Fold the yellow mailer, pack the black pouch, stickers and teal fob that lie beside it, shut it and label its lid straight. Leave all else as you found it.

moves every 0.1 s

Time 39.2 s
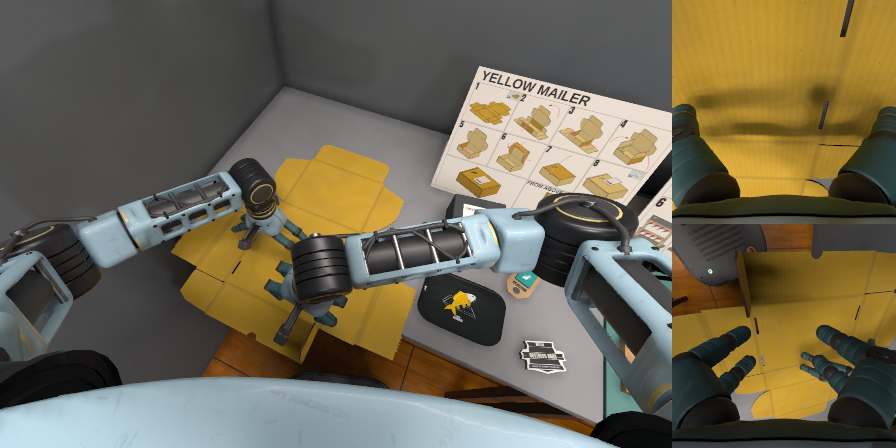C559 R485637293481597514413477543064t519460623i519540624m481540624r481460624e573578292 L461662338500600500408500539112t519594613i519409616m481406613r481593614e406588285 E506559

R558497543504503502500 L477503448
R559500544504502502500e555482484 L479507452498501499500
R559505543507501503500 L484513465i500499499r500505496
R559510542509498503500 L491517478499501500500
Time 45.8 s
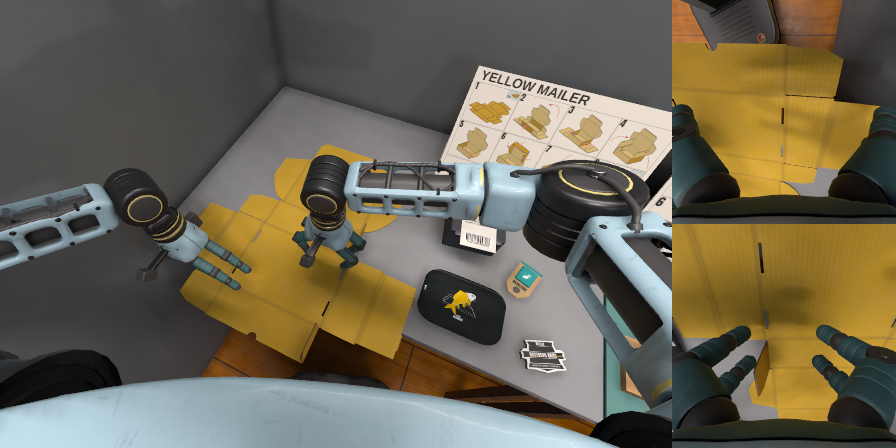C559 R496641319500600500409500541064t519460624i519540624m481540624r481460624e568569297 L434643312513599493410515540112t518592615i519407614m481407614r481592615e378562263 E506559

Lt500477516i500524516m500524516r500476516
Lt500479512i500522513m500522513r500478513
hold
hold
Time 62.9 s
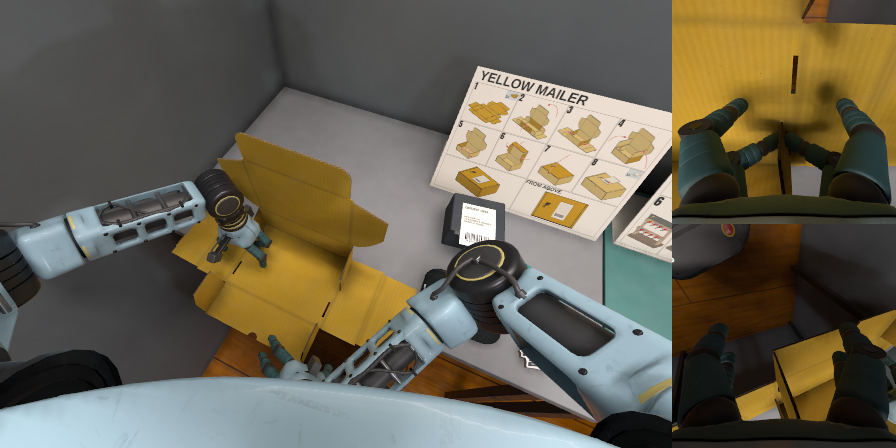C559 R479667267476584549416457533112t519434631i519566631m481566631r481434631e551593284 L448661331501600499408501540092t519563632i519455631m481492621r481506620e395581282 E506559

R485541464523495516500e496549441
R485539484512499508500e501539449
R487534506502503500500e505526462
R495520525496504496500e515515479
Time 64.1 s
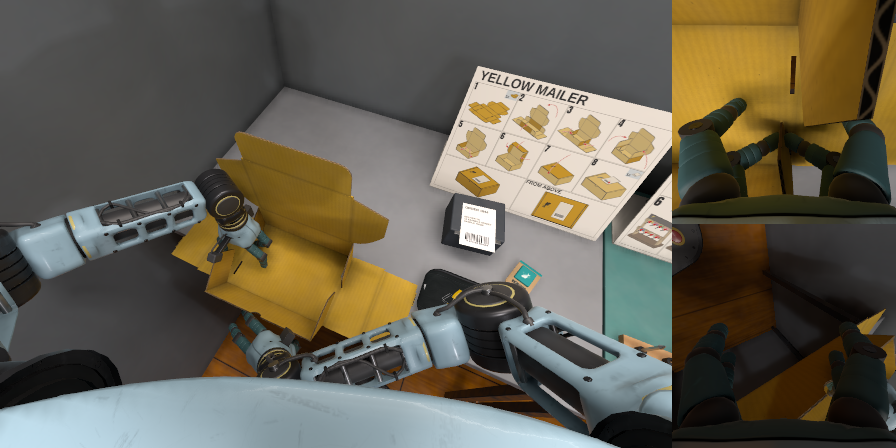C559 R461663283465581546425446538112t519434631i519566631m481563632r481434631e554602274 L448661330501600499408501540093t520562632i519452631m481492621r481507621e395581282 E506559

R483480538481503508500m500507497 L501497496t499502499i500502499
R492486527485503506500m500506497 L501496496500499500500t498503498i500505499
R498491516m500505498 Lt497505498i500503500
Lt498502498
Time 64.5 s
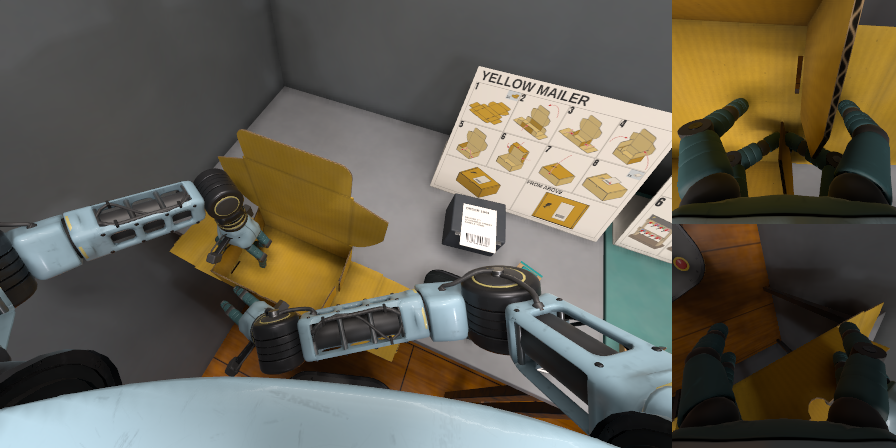C559 R458659289461585535429447547112t519434631i519566631m481567631r481434631e555598278 L449660329501600499408501539094t517565630i519455631m481493622r481507621e395581281 E506559

Lt500499500i500499500
R501500502 Lt501498501
hold
Lt501491501i500508500
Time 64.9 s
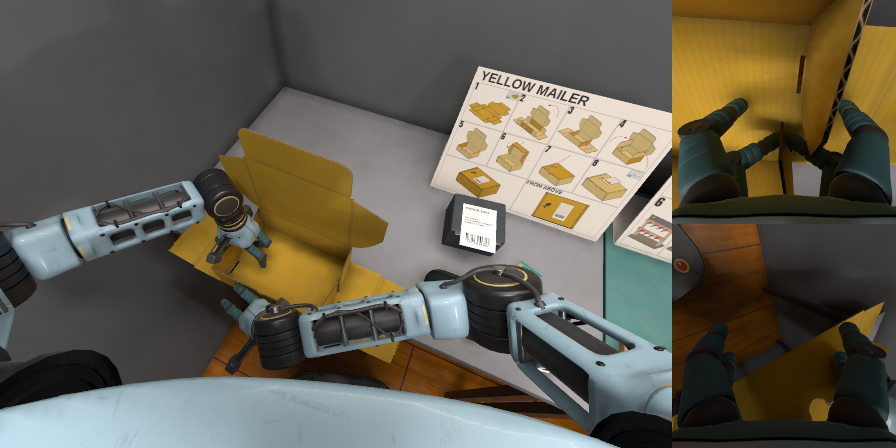C559 R458658290460585535430447548112t519434631i519566631m481567630r481434631e555598278 L449660329501600499408501539093t518564631i519455631m481493622r481507621e395581281 E506559

Rm500502499 Lt501482502i500514500
Lt501472503i500515499
Lt500472501i500515499
Rm500503499 Lt500472498i500515497
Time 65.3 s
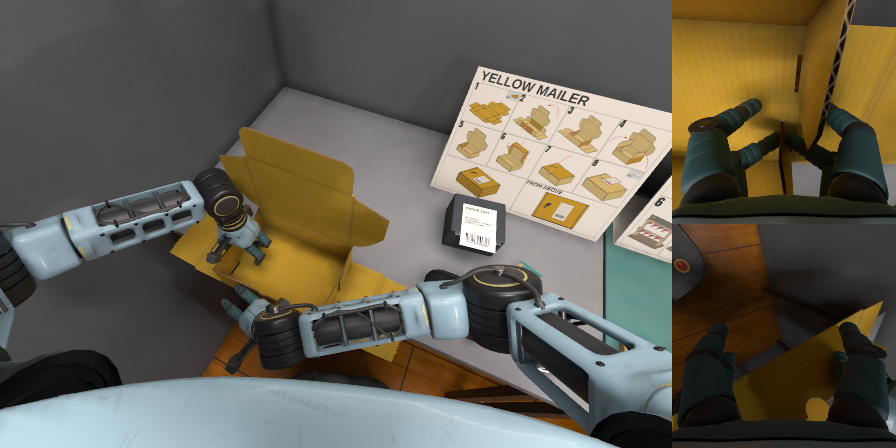C559 R458659290460585535429448548112t519434631i519566631m481565631r481434631e555598278 L448660329501600499408501539047t519535633i519471630m481493622r481507621e395581281 E506559

Lt500473495i500515497
Lt500474492i500514496
Rm500504499 Lt500477491i500514495
Lt500481493i500514495
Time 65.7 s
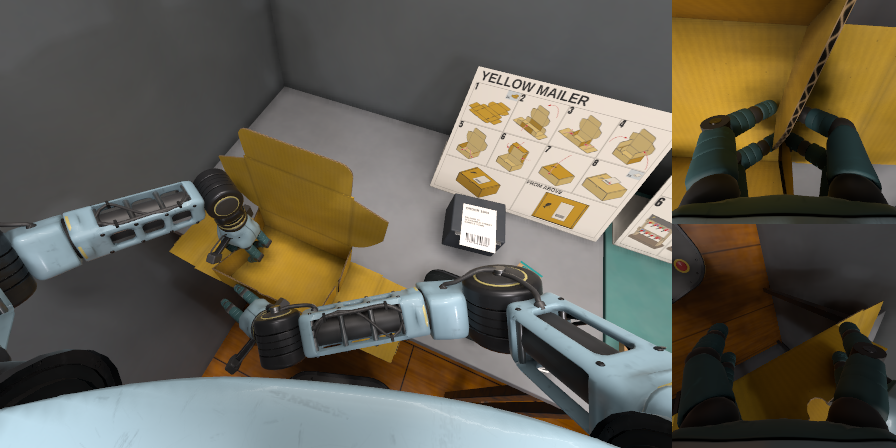C559 R458658290460585535430447548112t519434631i519566631m481566631r481434631e555598278 L449660329501600499408501539005t519506626i519486627m481493622r481507621e395581281 E506559

Lt500484494i500513494
hold
Lt500486493
Lt500483490
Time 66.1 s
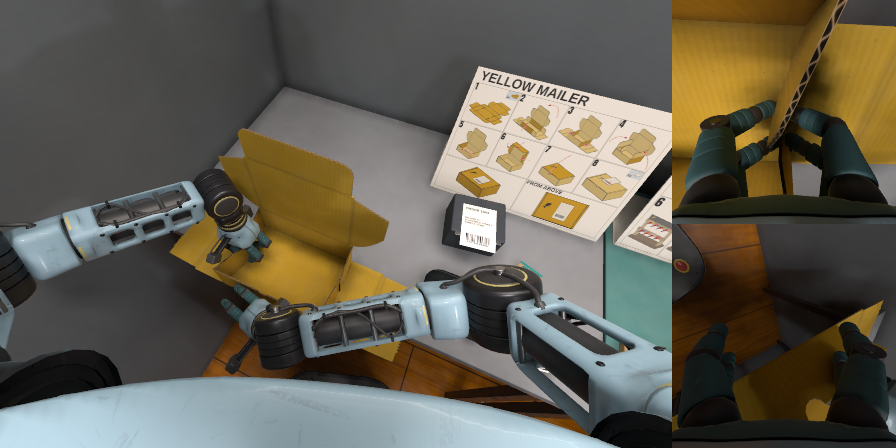C559 R458658290460585535430447548112t519434631i519566631m481567631r481434631e555598278 L448660329501600499408501539000t518499625i519485627m481493622r481507621e395581281 E506559

Rm500503498 Lt500482488
Lt500481485i500515493
Lt500480483m500508496r500492496
Li501518493
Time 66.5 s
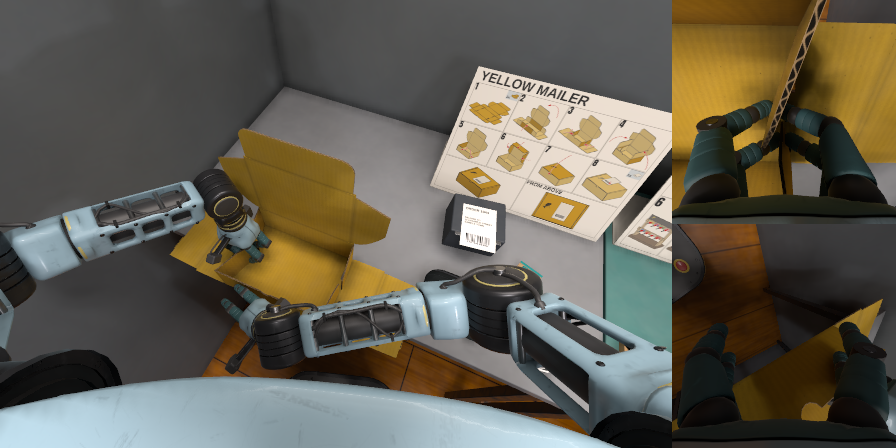C559 R458658290460585535430447548112t519434631i519566631m481566631r481434631e555598278 L448660329501600499408501539000t518495624i519482627m481493622r481507621e395581281 E506559

R501500500m500502499
R506503491502501499500 L501503498500501500500
R513506480505502498500 L501506499
R527511469507502496500 L501509499500502501500
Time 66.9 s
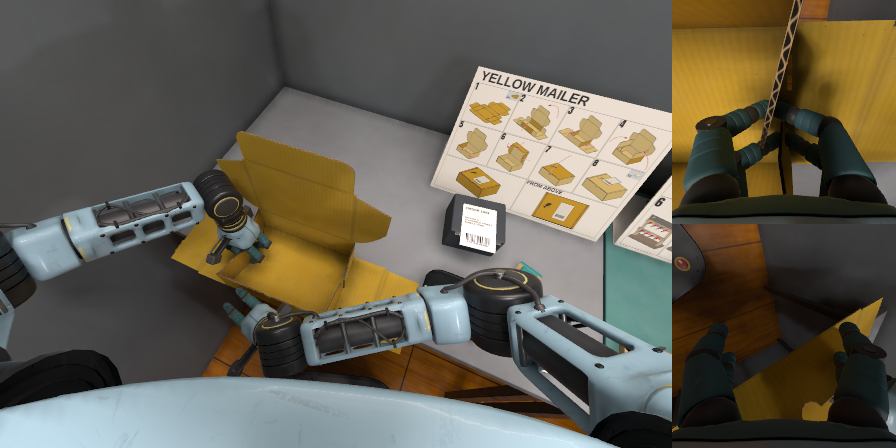C559 R460660287462584537430447547112t519434631i519566631m481567630r481434631e556599277 L449661329501600499408502540000t518494623i519481627m481493622r481507621e395581281 E506559

R540515463508501496500m500501500 L501510499500502501500
R551519462508500496500m500499501e532510488 L501510499
R558521463507500496500m500498501e537507488
R560521465507500496500e540505487
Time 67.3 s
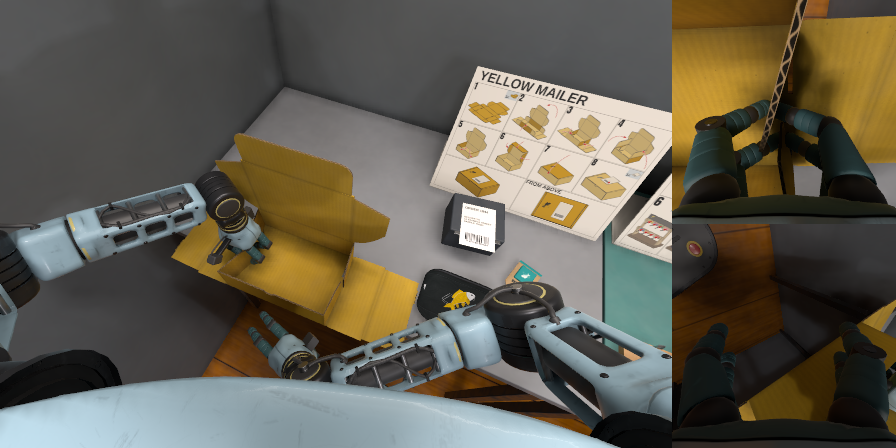C559 R475665277465582545428446543112t519434631i519566631m481567631r481434631e564602274 L448662330501600500409501541000t518494622i519481627m481493621r481507621e395581282 E506559

R561522466506500496500e541504485
R562522467506499498500e542502483
R562524468505499499500e546501478
R562524469504499500500e552501466
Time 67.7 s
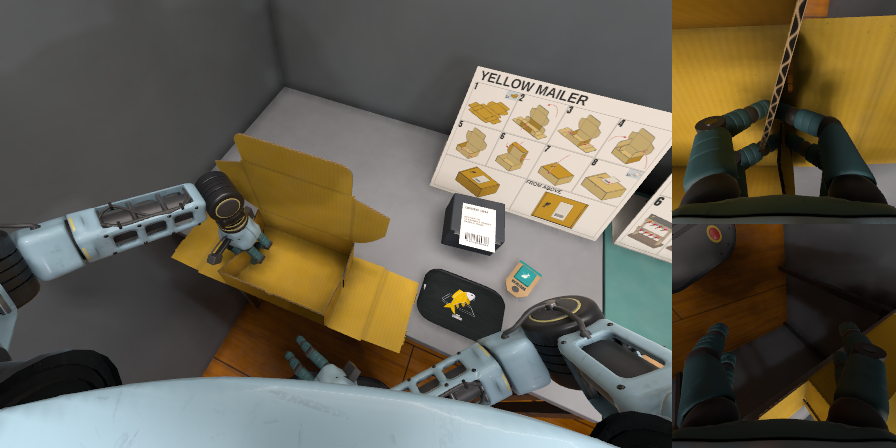C559 R491671268466580549426445539112t519434631i519566631m481566631r481434631e577603270 L448662330501600499409501541000t518494622i519481627m481493621r481507621e395581282 E506559

R562525469503499500500e555500457
R563523470503500501500e557495451
R565522472502500502500e556488451
R566520475502500503500e553481453
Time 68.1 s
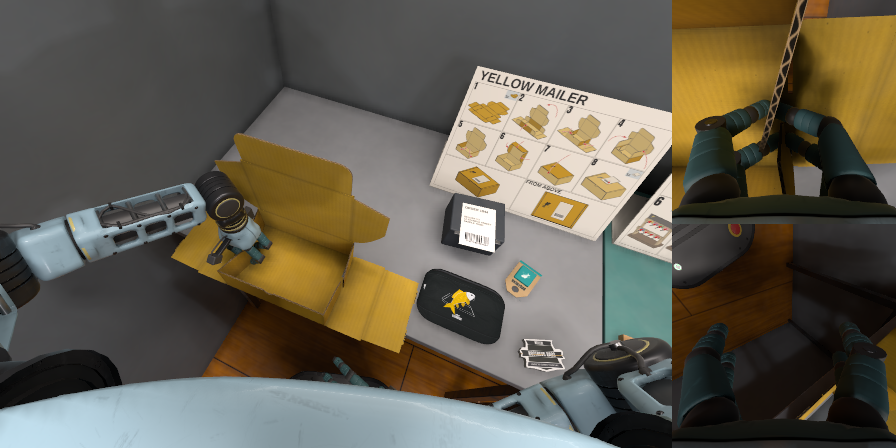C559 R513679259465578551427443537112t519434631i519566631m481566631r481434631e594602256 L448662330501600499409501541000t518494622i519481627m481493621r481507621e395581282 E506559

R566518479501499503500e549475459
R560516494501499505500e543472468
R551515513501498508500
R540514528501498509500
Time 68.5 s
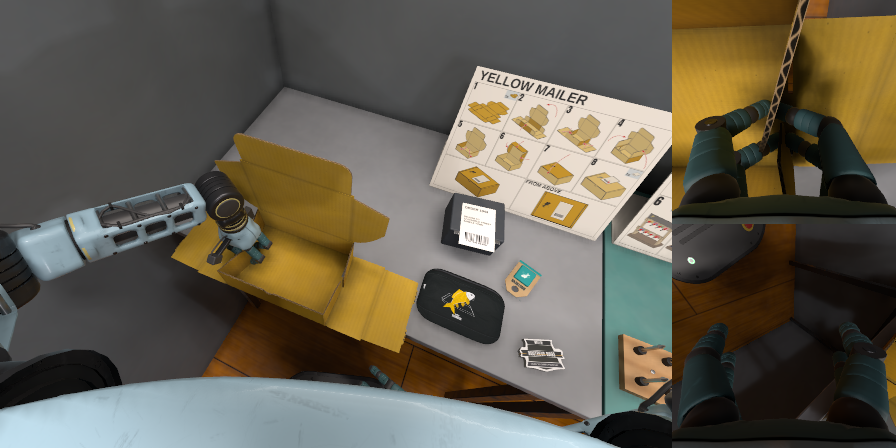C559 R530684258459575552430438535112t519434631i519566631m481566631r481434631e608594246 L448662330501600499409501541000t518494622i519481627m481493621r481507621e395581282 E506559

R530511534501498509500
R519508527500498507500
R510504517
hold
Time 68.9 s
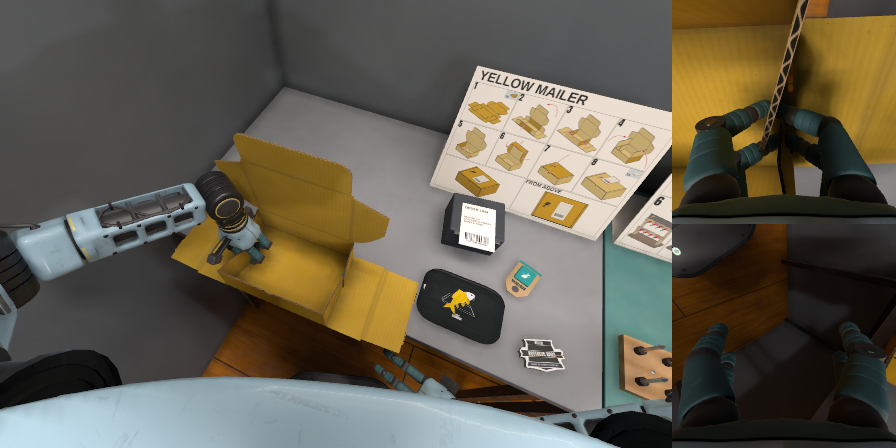C559 R536686265453572551434433534112t519434631i519566631m481566631r481434631e612590246 L448662330501600499409501541000t518494622i519481627m481493621r481507621e394581282 E506559

hold
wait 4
R499500501
R498500501
hold
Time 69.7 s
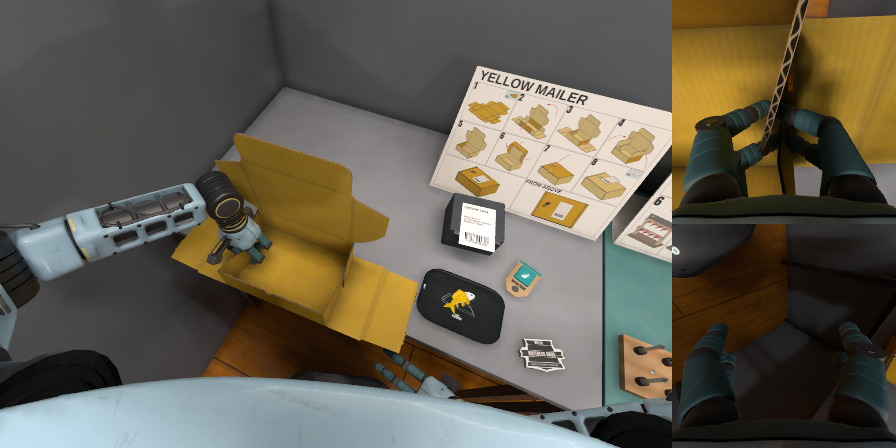C559 R536686266453572551434433534112t519434631i519566631m481566631r481434631e612589246 L448662330501600499409501541000t518494622i519481627m481493621r481507621e395581282 E506559

hold
hold
Rt500504500i500497500m500496500r500504500 L500510500
R501500501t500512500i500488500m500488500r500512500 L500513500
R508500507499499501500m500488500r500512500
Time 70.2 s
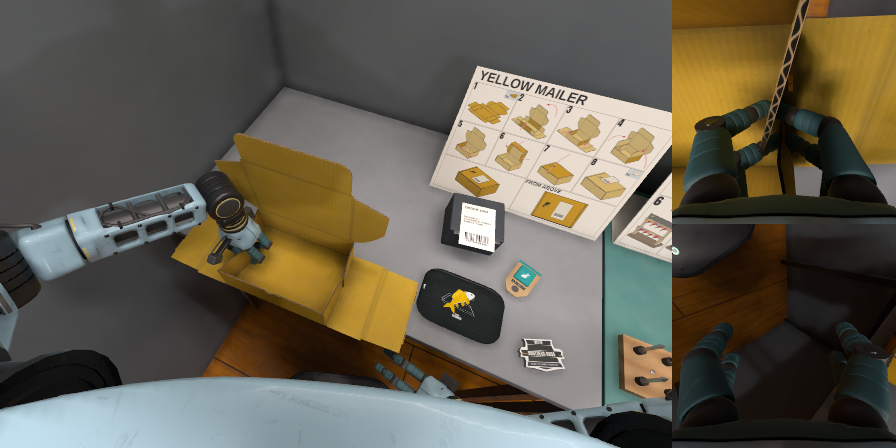C559 R536686266453572551435432534102t519441632i519559632m481559631r481440632e612590247 L448662330501600499409501541000t518494622i519481627m481493621r481507621e395582282 E506559

R515498514498497502500t500511500i500489500m500489500r500511500 L500513500
R514489515496496502500t500511500i500490500m500489500r500511500
R509478512495496502500t500511498i500489499m500489498r500511499
R501465508493496501500t500511492i500489494m500489493r500511494
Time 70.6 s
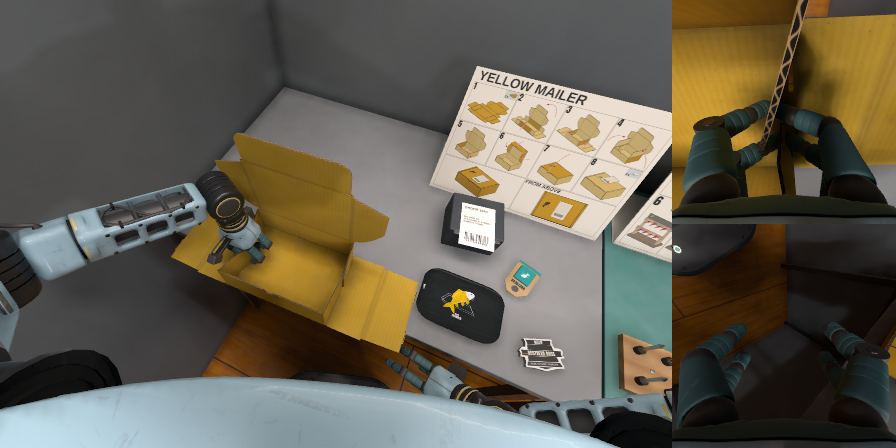C559 R540683270450573547435433534075t519455630i519547631m481546631r481453631e615585247 L448662330501600499409502541000t518494622i519481626m481493621r481507621e395582282 E506559

R495455506493496500500t500509489i500489488m500489488r500512488
R490449508493495498500i500494491m500494491r500506491
R486446510493493495500t500503495i500496494m500496495r500504494
R482446515494491490500t500504498i500493499m500493499r500506499e509472512
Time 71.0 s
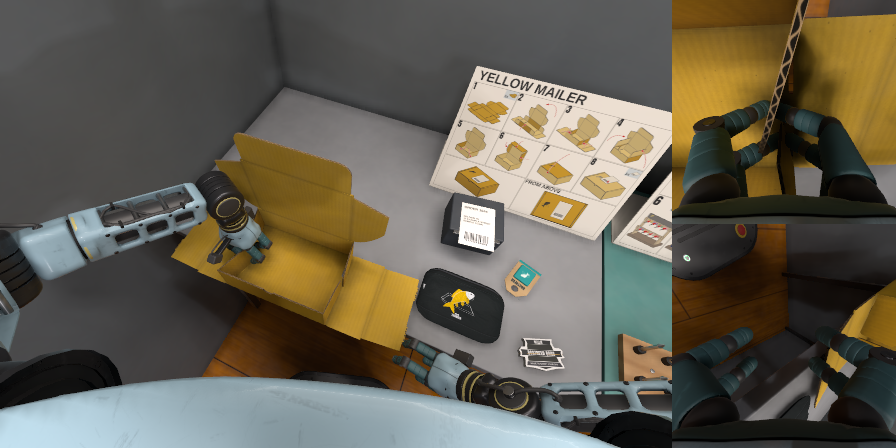C559 R538670271449576540432436536060t519463620i519538622m481535620r481462622e620575248 L448662330501600499409502541000t518494622i519481626m481493621r481507621e395582283 E506559

R477447519496488486500t500509498i500486498m500489498r500514498e503480520
R472451523498484482500t500511497i500484496m500490497r500516496e495490530
R469456525499480481500t500497499i500503497m500512500r500497497e487496542
R466462528500479482500m500520502e479498554
